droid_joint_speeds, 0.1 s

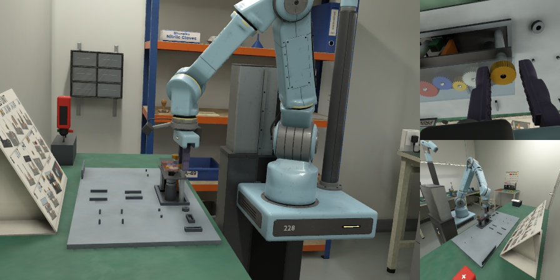R joints 29 23 -62 134 20 46 139, 118 -332 114, 0 0 -100, 100 7 0, 29. Torso joints 498. Base. Camera 1244 -527 383, -96 23 -18, 22 97 6

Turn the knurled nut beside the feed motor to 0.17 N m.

[0.49, -0.18, 0.67, -0.07, -0.33, -0.19, -1.66, 0.46, 0.000, 0.000, 0.000, 0.00]
